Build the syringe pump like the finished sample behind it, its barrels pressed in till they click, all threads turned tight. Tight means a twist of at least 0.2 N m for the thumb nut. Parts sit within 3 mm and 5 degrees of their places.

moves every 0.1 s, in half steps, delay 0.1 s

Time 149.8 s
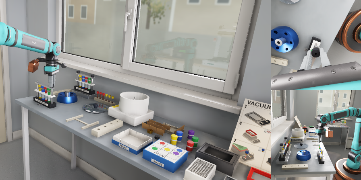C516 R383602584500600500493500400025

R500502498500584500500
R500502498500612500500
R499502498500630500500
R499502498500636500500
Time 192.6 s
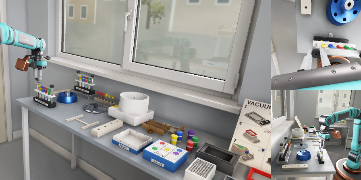C516 R350601608500600500596500471025

R499500496
R501500496
R503500497
R503502497
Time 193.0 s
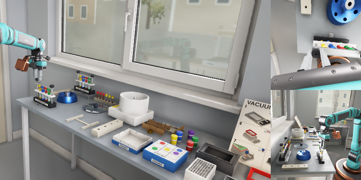C516 R350602608500600500596500471025

R503504497
R501506498
R501508498
R501510498
hold
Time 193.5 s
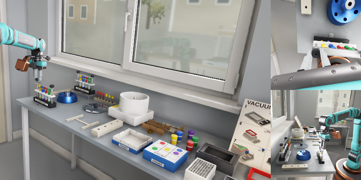C516 R350602608500600501596500471025

hold
R503502497500546500500
R503502497500590500500
R503502497500624500500
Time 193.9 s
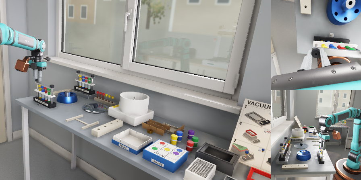C516 R350603608500600500594500466025

R504502495500636500500
R505502496500640500500
R504502495500640500500
R503502495500640500500
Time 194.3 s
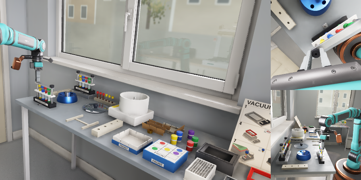C516 R350603608500600500546500411025

R504502495500640500500
R502502494500640500500
R503502495500640500500
R502502495500632500500
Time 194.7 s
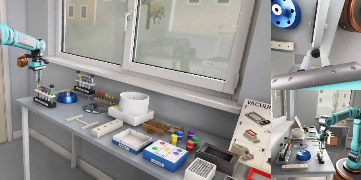C516 R350603608500600500467500406025

R502502496500606500500
R502502496501576499500
R503502497501556498500
R502502497500550500500
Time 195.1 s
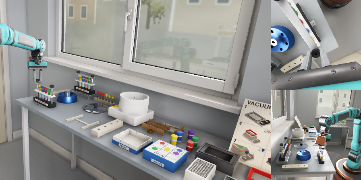C516 R350603607500600500416500445025

R502502497500548500500
R503502495500548500500
R501502496500566500500
R501502496500594500500
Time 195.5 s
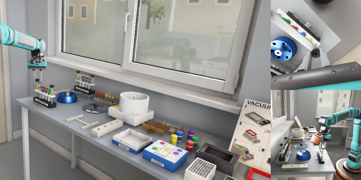C516 R350603607500600500404500471025

R501502496500620500500
R500502496500634500500
R502502496500640500500
R501502497498640501500
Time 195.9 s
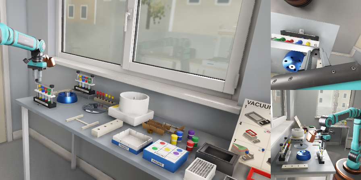C516 R349603607500600501405499531025

R501502497498640501500
R500502497499640501500
R501502498500638500500
R501502498498616499500
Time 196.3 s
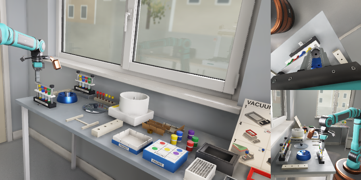C516 R349603608500600501457499590025

R502502499498588500500
R502502498500564500500
R502502498500552500500
R502500498500548500500
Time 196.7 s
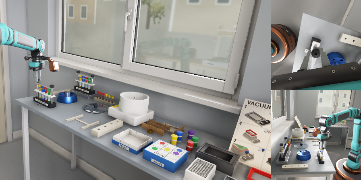C516 R349603608500600500514500599025

R502502498500546500500
R501502498500556500500
R503502497500582500500
R504502498500612500500
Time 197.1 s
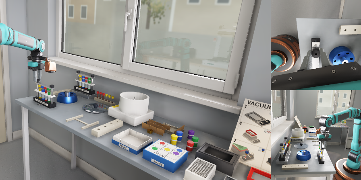C516 R349603608500600501541499591025

R503502498500630500500
R503502497500622500500
R502500497500550500500
R502500496500464500510
